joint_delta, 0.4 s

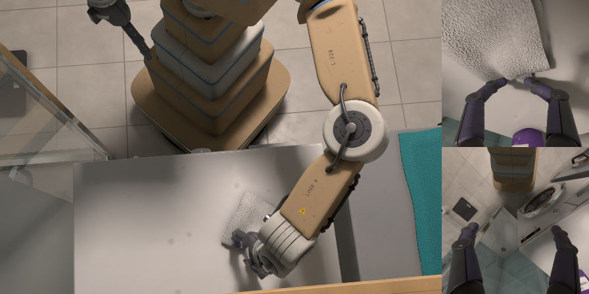R joints 122 -14 -92 90 -80 30 106, 283 26 1068, 0 0 -100, 0 100 0, 126, tips 0 -74 146, 0 74 147. L joints 94 56 -118 60 -57 23 -6, 449 500 874, 15 -19 -97, 29 95 -14, 29, tips 0 23 146, 0 -22 146. Torso joints 524. Camera 495 472 1935, -18 -15 -97, -65 76 0

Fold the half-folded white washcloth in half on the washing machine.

L499485481456499545451495t500496499i500505499
